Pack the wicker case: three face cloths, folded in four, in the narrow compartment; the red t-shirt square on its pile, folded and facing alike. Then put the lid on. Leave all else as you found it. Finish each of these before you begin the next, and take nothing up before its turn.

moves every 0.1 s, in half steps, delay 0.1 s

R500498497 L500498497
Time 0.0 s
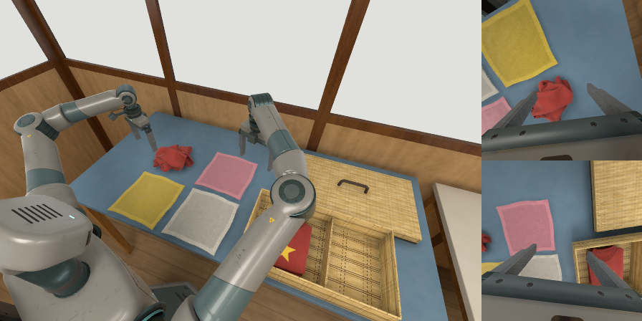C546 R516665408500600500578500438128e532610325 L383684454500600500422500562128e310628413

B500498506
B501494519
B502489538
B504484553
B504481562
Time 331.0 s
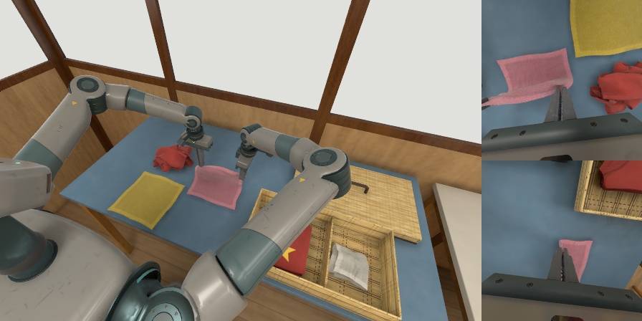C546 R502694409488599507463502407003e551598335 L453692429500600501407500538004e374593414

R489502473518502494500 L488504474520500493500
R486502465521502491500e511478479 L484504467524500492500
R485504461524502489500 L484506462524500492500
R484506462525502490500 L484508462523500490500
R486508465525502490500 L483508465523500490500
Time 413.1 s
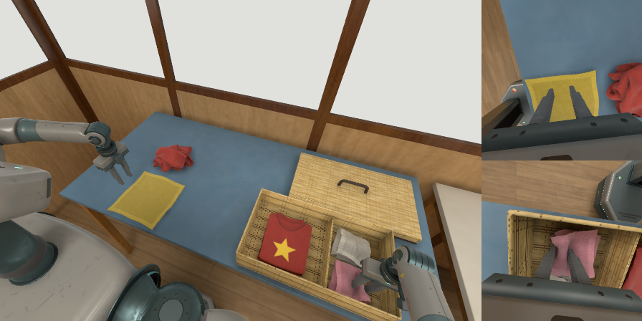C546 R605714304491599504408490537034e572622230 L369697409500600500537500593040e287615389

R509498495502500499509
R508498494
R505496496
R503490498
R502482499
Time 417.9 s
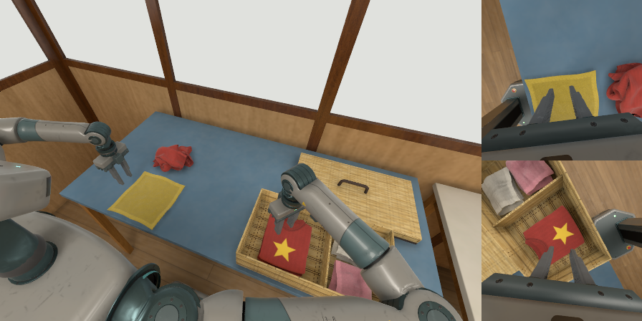C546 R533678343501600500414501450042e578618275 L369697409500600500537500593040e287615389

R367500554500474503500
R367500554501472502500
R369500553501474502500
R371502552501474502500
R373502552501476502500
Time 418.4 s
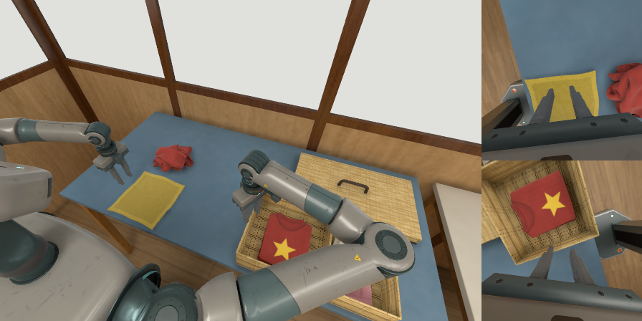C546 R505678355501600500425501434042e570618307 L368697409500600500537500593040e287615389

R375502551501476502500e430496635
R378500548501478502500
R384500546501478502500
R389502543501480502500
R396502539500482500500
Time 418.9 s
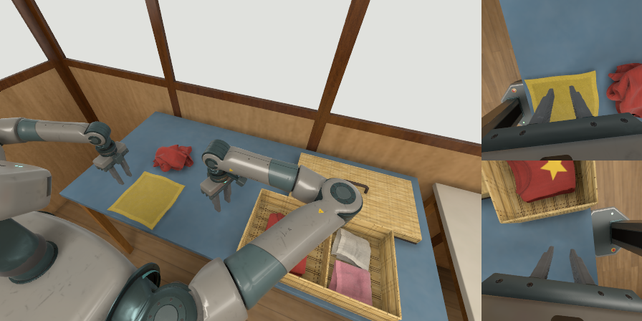C546 R479679366501600500437501422042e554617334 L368697409500600500537500593040e287615389

R404502536500484500500
R411502535501486502500
R418504531501486502500
R424508529501488502500
R425516527501490502500e433508551
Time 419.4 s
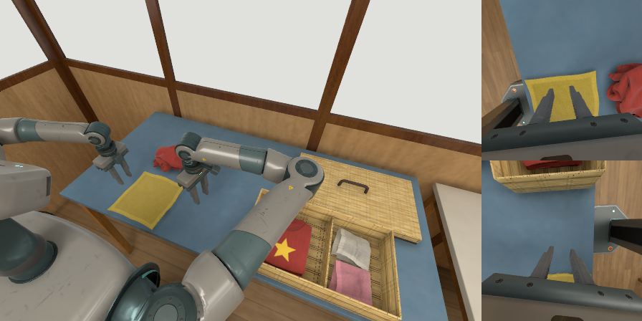C546 R459680374501600500447500415042e538618350 L368697409500600500537500593040e287615389

R424524526501490502500 L500500497
R422534527501490502500 L500506497
R421542525501490502500 L500510497
R423550524501492502500 L502516496
R423552524501492502500 L502520496
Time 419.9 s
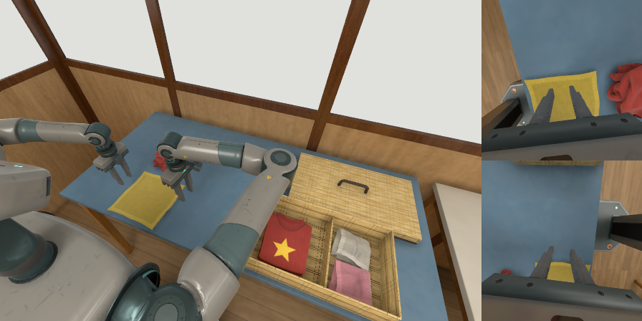C546 R442686380500600500453500412042e523622360 L368698409500600500537500593040e287615389

R426556522502492499500 L501524494
R427558520502492499500 L501526494
R432558520503492500500 L499528496
R436558519501492502500 L499528496
R442554517501494502500 L501526494
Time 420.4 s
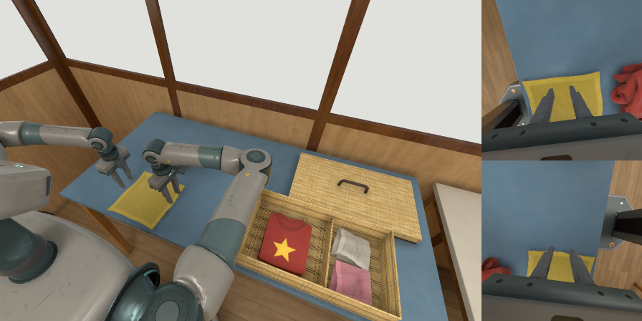C546 R428698385501600500458500409042e510629365 L368704408500600500537500593040e288617390

R450550513501494502500 L501526494
R456542511 L501522494
R463536508501496502500 L499520496
R474528505 L499514496
R482518503 L500510497
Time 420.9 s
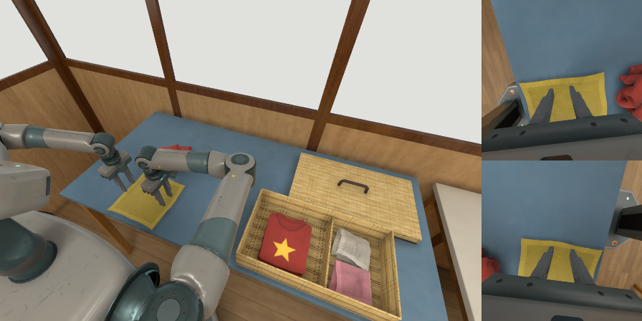C546 R417708388500600500462500408042e499636368 L368709408500600500537500593040e288620390

R491508502
R497502500
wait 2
R500498497
hold
R502498496
hold
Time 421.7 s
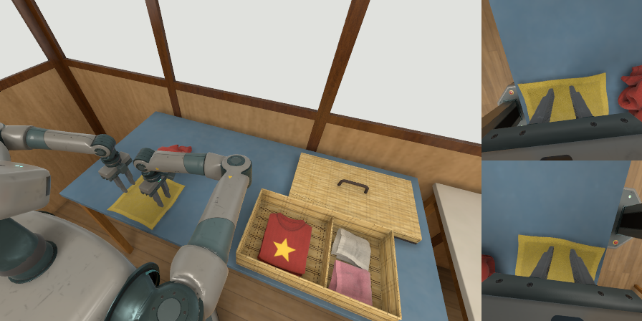C546 R415711389500600500462500407042e497637368 L368711408500600500537500593040e288620390

hold
hold
R500504497 L500502497
R500510497 L500508497
R500520497 L500518497
R502526499 L500526497
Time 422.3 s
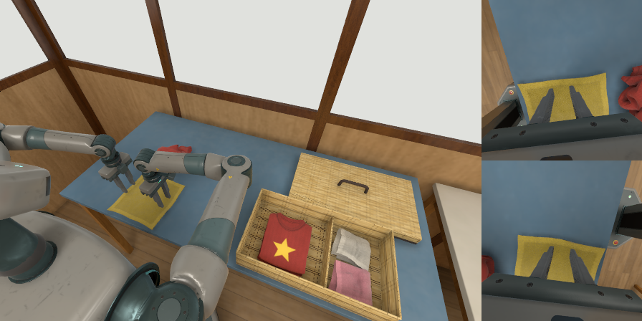C546 R415712389500600500462500407042e497638368 L368712408500600500537500593040e288621390

R503530498 L500530497
R503530498 L500530497
R500526497 L502526499
R500520497 L503520498
Le508498507
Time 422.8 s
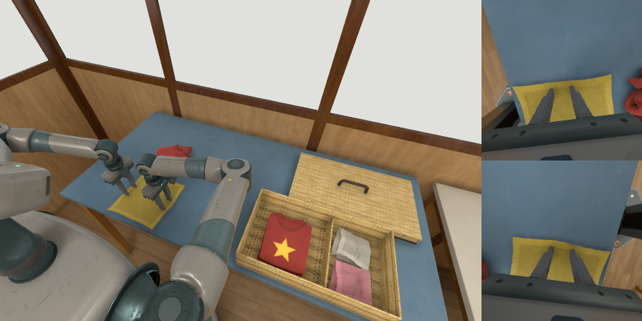C546 R415718389500600500462500407042e497641368 L368718408500600500537500593040e289623391

R500504497500498500497 L500504497
hold
R500504497500500500500
hold
hold
hold
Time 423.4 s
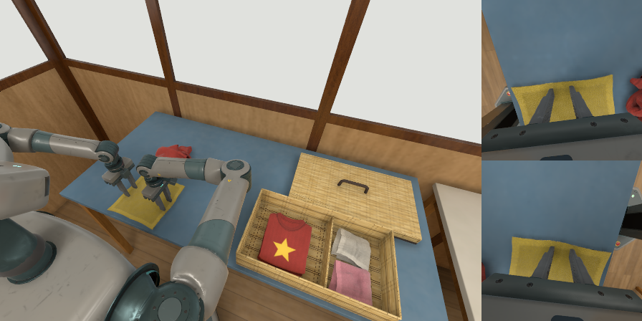C546 R415719389500600500462500407039e497642368 L368719408500600501537499593040e290623392

hold
R502504499500500500496 L500502497500500500494
hold
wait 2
R500504497500500500494 L502502499500500500496
hold
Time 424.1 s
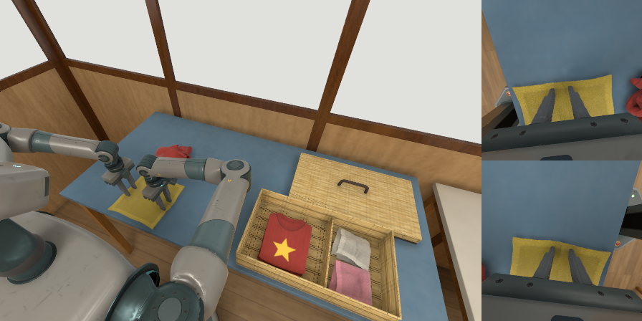C546 R415719389500600500462500407030e497642368 L368719408500600500537500593030e290623392

hold
hold
R502504499500500500497 L500502497500500500495
R502504499500500500497
hold
hold
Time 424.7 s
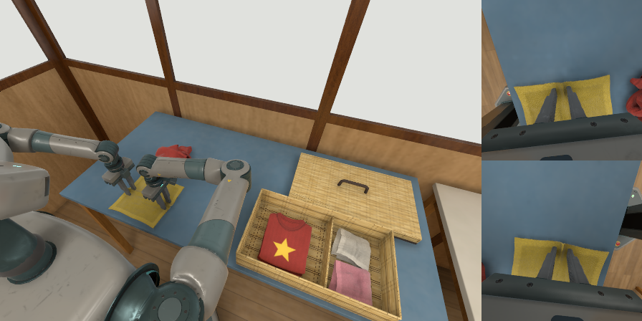C546 R415719389500600500462500407027e496642368 L368719408500600500537500593026e290623392

R500504497500500500494 L500502497500500500496
hold
hold
hold
R500504497500500500496 L502502499500500500495
hold
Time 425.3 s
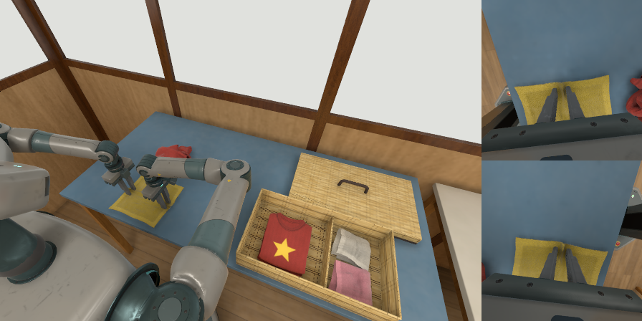C546 R415719389500600500462500407018e496642368 L368719408500600500537500593017e289623392

hold
hold
R503504498500500500495 L499502498500502500495
hold
hold
hold
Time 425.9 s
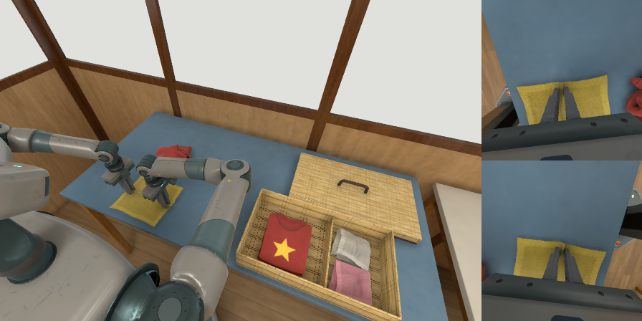C546 R415719389500600500463500407014e496642368 L368719408500600500538500593013e289623391

R502504499500500500493 L500502497498500501493
R502504499500500500493 L500502497498498501493
hold
L500502497500500500500
hold
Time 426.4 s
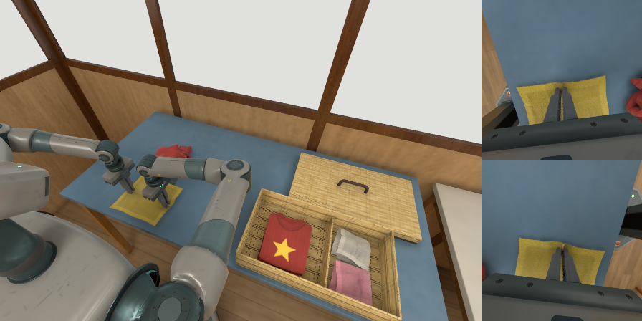C546 R415719389500600500463500407006e497642368 L368719408500600500537500593006e290623392

R502504496500500500490 L500502497500500500490
hold
hold
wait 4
R502498499 L500496497
R502490499 L500490497
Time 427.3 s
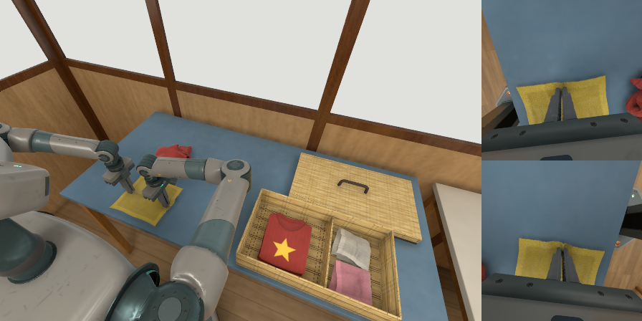C546 R415719389500600500463500407005e497642368 L368719408500600500537500593005e290623392

R500476497 L500476497
R500462497 L500462497
R502448496 L500448497
R502440496 L500440497
R503436498 L500436497
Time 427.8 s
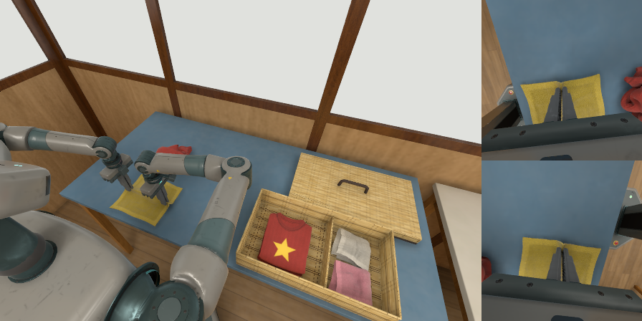C546 R415711389500600500463500407005e497637368 L368711408500600500537500593004e288620390

R502436499 L502436499
R500438497 L502438499
R502442496 L503440498
R504444495 L504444495
R509446495 L508446494
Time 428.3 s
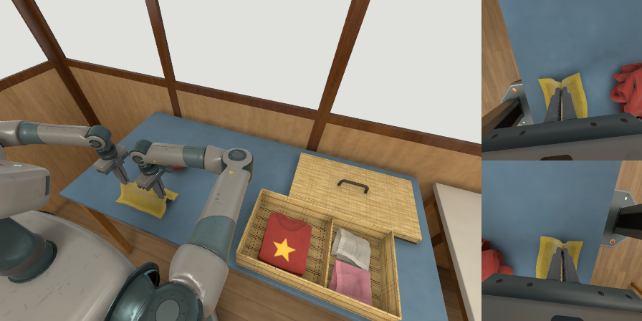C546 R415698389500600500463500407005e498630369 L368698408500600500537500593004e287616389

R515444493 L514446492e510476507
R523446490 L523446490e514472512
R530448487 L529448488
R533454484 L533452484
R537462482 L535462483
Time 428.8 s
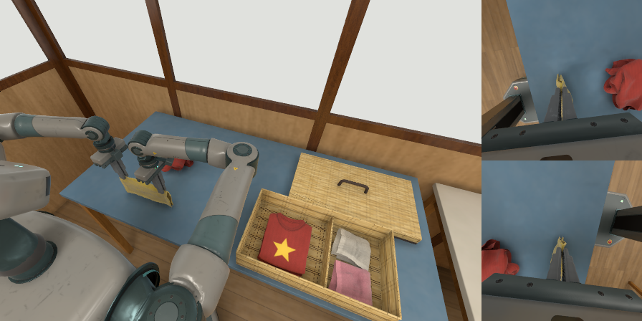C546 R420688387500600500463500407005e503623368 L373688406500600500537500593004e290611391

R537472482 L537472482
R541484481 L541484481
R545492480 L547492479
R555498476 L555496476
R562498472497500500500 L562498472498500501500
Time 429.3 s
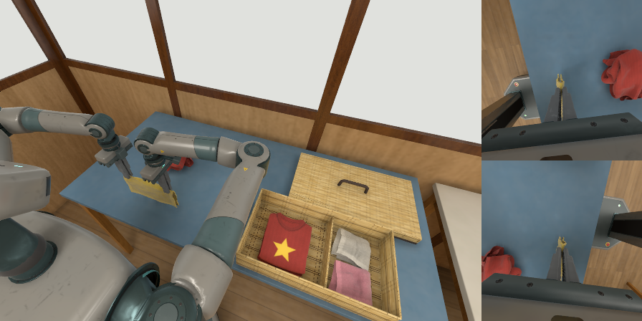C546 R428684384500600500463500407005e511621365 L381684402500600500537500593004e297608397

R570498469 L570498469e573484545
R576498467496500501500 L576498467497500502500
R582498465496500501500 L580498466496500501500
R586500464496500501500 L584498465496500501500
R588500463496500501500 L588498463496500501500
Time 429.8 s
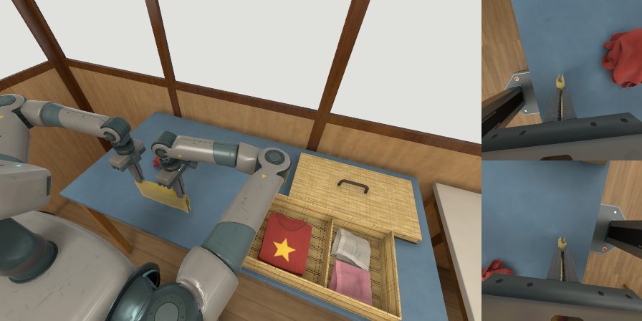C546 R444684377499600498463498407005e527622357 L397684396499600497537503593004e315605407

R588498463494500502500 L588498463496500501500
R588498463494500502500 L586498461494500502500e604490534
R586498464494500502500e578498437 L585498463
R582498465496500501500e571500438 L583498464496500501500
R579498465494500499500e566502439 L579498465496500501500
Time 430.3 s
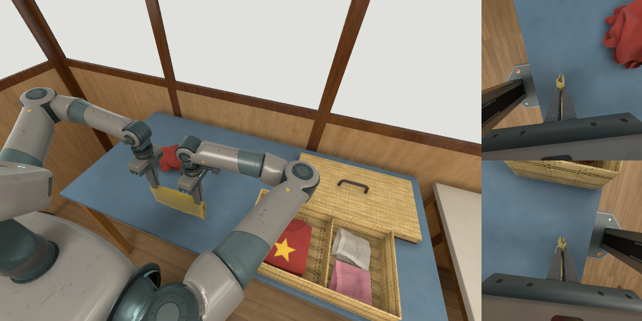C546 R463684370497600495463494407005e544622345 L415684389497600494537507593004e337603414

R571498468494500499500e559506442 L572498470496500501500
R565500470496500501500e555502443 L565500473496500501500
R555498476496500501500 L555498476
R545498480496500501500 L544498479496500501500
R532498486 L532496486
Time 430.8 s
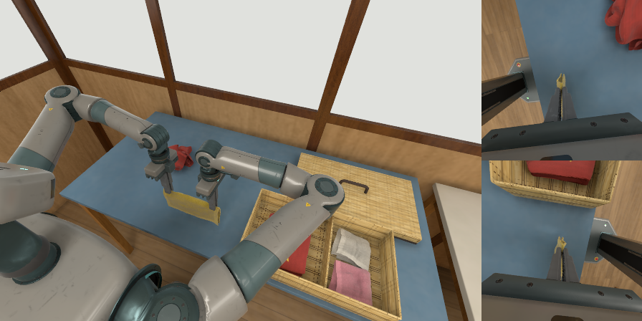C546 R476684364496600492463491408005e554623333 L429684383496600491537509592004e352603416

R523498490 L521498489
L512500493
R504502495 L505502496
R500504497 L499504498
R499508498 L497508500
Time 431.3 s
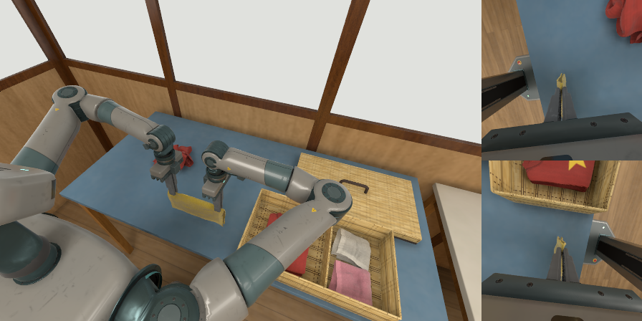C546 R479685363497600491463490408005e556623331 L432684382496599490537510592004e356604416

R500510500498500501500 L498510501498500501500
R501512504497500502500 L501512504
R505514509495500504500 L505514509494500502500
R508516517492500503500 L507516515492500503500
R509518521491500505500 L509518521490500503500
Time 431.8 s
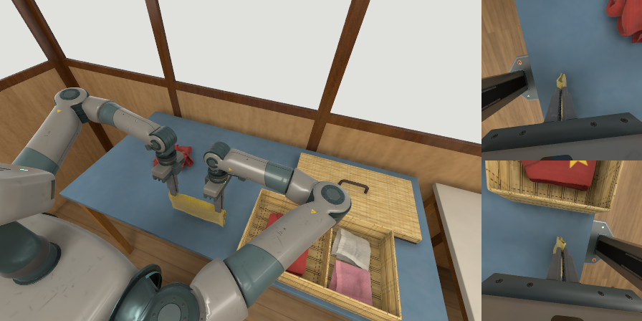C546 R480687365495599488463487408005e557625330 L433687384495599488537513592004e356606417

R510520525488500504500 L510520525488500504500e511522504
R511522527488500504500 L509522528488500504500e511524504
R510524530488500504500 L510524530489500506500e515520503
R512528531488500504500 L512530531489500506500
R514532537488500504500 L515532536488500504500
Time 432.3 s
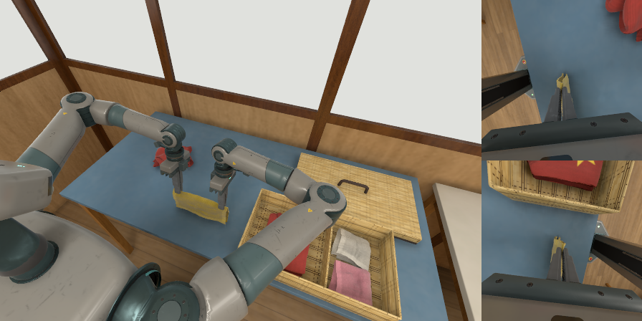C546 R482693371492597479464478410005e555629333 L435693390491597479536523590004e359611418

R519538544486500505500 L519538544486500505500
R521542550486500505500 L518542549485500507500
R521544550486500505500 L519544551485500507500
R519542548486500505500 L518542547486500505500
R515532539491500505500 L515534539490500503500
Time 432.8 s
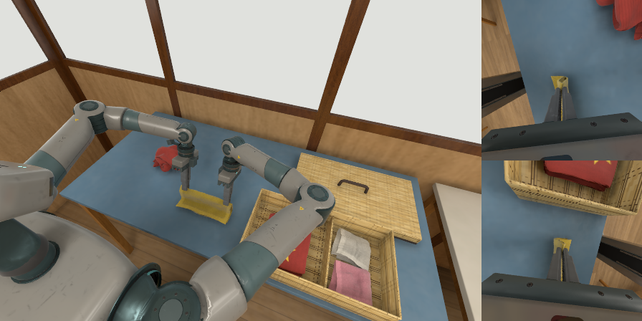C546 R487702381487594469465466413005e550634337 L439701400487594468535534587004e365620418

R511524527492500503500 L511524527494500502500
R505512514 L505512514
hold
hold
hold
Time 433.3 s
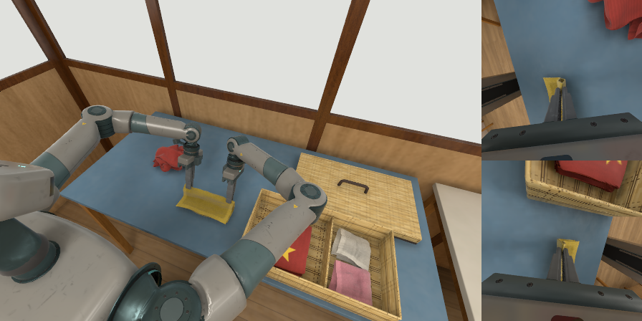C546 R488705385486593466465463414005e547637339 L441705404486593466535537586004e368623418

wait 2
L498498501
R497498500
hold
L497498500
hold
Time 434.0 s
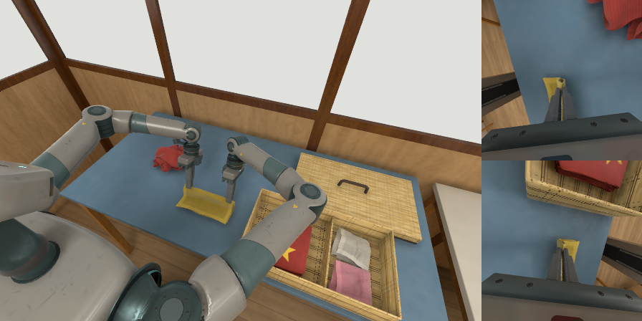C546 R488705385486593466465463414005e547637340 L441705404486593466535537586004e368623418

hold
hold
R502502503 L500504503498500501500
R503508508497500500500 L503508508497500502500
R508516517496500501500 L508518517494500502500
R511524524494500502500 L510524523494500502500
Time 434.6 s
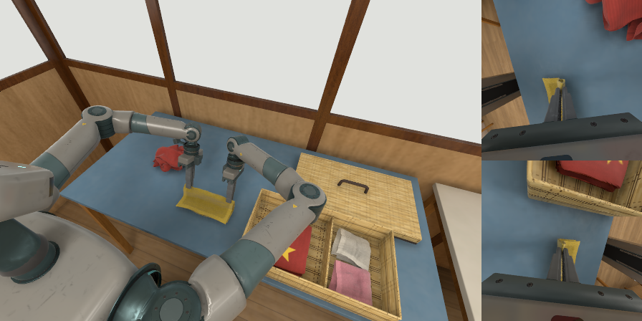C546 R488706386486593465465462414005e546637340 L441706405486592465534538586004e369624417

R513530530492500503500 L510530530494500502500e534524494
R513534533492500503500 L511532534494500502500e541526494
R513534533494500502500 L514532535494500502500e544526491
R512532531494500502500 L512534531494500502500
R510524525 L510524525495500504500
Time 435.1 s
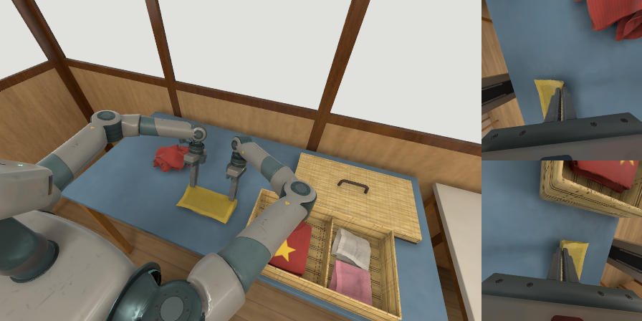C546 R491712392484590460466457416005e541640344 L444712411484590460534543584004e375628417

R506516518 L506518518497500502500
R505508509
R502502503500500500500
hold
hold
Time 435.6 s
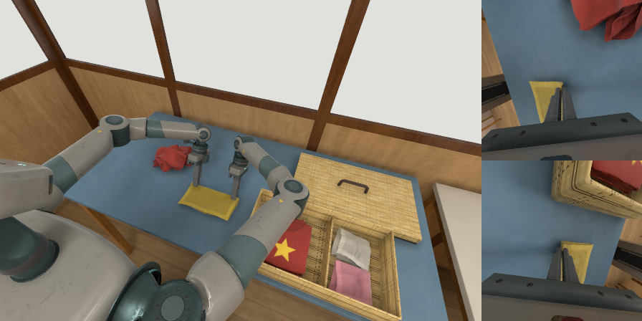C546 R493716397483590459466456417005e538642347 L445716415483589458533545583004e379632415

hold
R498498497500500500510 L499498498500500500510
R498496497500500500505 L499498498500500500505
hold
R499496498
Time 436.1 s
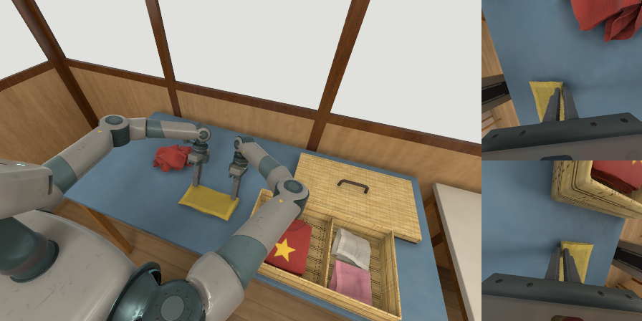C546 R492716396483590459466455417009e538642347 L445716415483589458533545583009e379632415

R499496498500500500509 L499496498500500500509
hold
R500492500500500500504 L500490500500500500513
R501484504 L501484504
R503476508500500500503 L503476508500500500516
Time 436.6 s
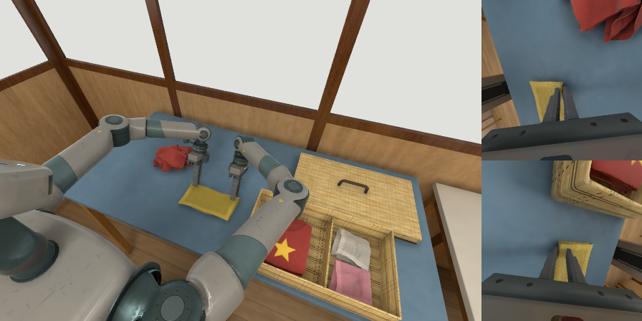C546 R493715397483589459466455417022e538641347 L446715416483589458533545583022e380631415

R504468512 L504468512
R505466514500500500503 L505466514500500500503
R505470514 L505470514
R505478509 L503478508
hold
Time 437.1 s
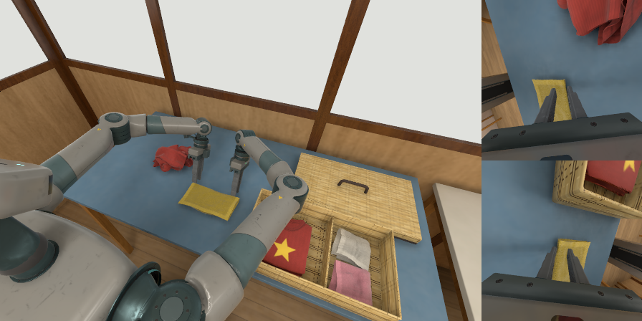C546 R494709400483589459466455417028e537638349 L447709419483589458533546583028e381629415

R500494500 L500494500
hold
hold
R498496497503498500503 L499498498502502499500
R497496492506494501500 L499496498500506497500
R495492486508488501500 L502494499501510494500
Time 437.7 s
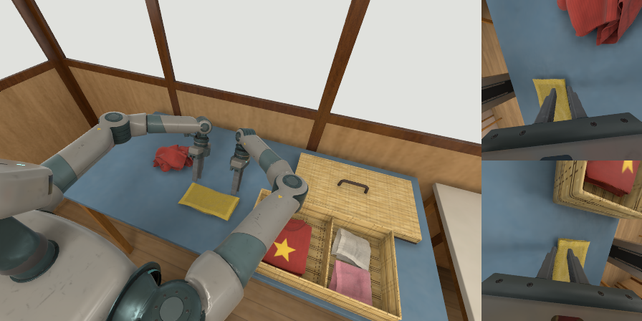C546 R494708400483590459467456417031e537638348 L447708419483589458534545583028e381628415

R493490480512484503500 L504492499501514492500
R490488477515478503500 L504490499501518489500
R488486474519474505504 L506488501503522488500
R487484470522470503500 L506486501503526485500e501488502
R484482467525466503500 L508486501505530484500
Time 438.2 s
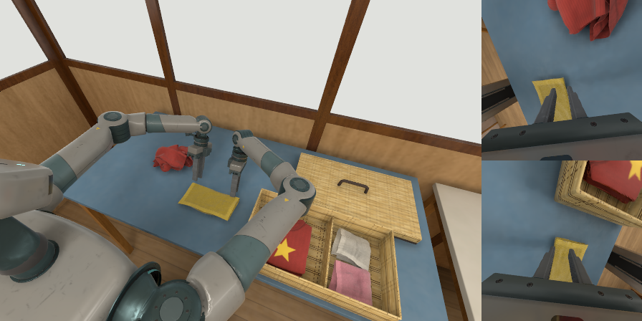C546 R492707397486593465478463410035e542637345 L448707419484590460545542579028e380628416

R484482467525462503500 L510486500505532484500
R483484465525460503503 L510486500505534484500
R484484467524460502500 L510486500504536482500
R484486467523460500500 L510486500504538482500
R486488468522460499500 L512486499503538485500
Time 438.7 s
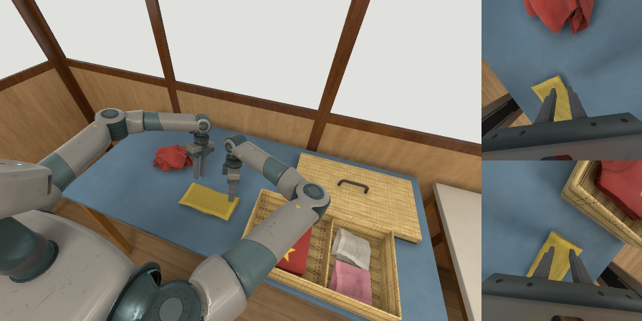C546 R489703389492598482508483402038e550634336 L450704420487594467569532565028e379625416

R485490471519460498500 L513488497503538485500
R489494476516462498500 L515490496503538485500
R490496480516464498503 L514492495503536485500
R488500481513466497500 L514494495503534488500e509496498
R488500481513464497500 L512496493501534489503
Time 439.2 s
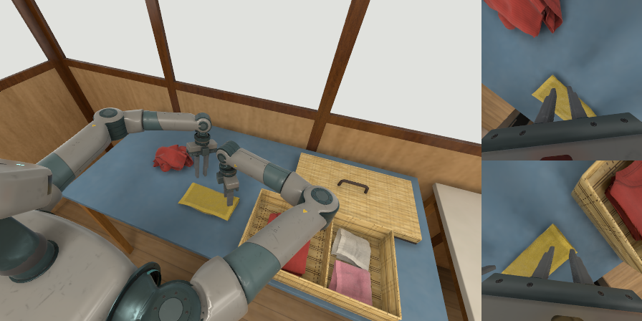C546 R487702384497600494535496407041e554633333 L453702419489596473587522544028e379624416

R488502481514462495500 L515498491501534489500
R491502482514460495500 L519500488500534490503
R488504481512460493500 L523500485500536490500
R489504483512460493500 L528500484500536490503
R489506483512460493500 L531500481501538489500
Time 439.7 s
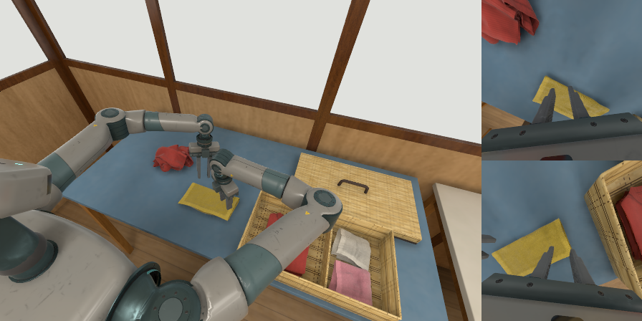C546 R485703380501600504560502420041e555633331 L458702417490597476597515520036e382625415

R489506483512460493500 L534502479501538489500
R488506484510462493500 L535502476500538490500
R489506486508464491503 L536502475500536490504e534504492
R491506489508466491500e498498504 L536504475500534490500
R491508489507470492500 L536504475500532490500
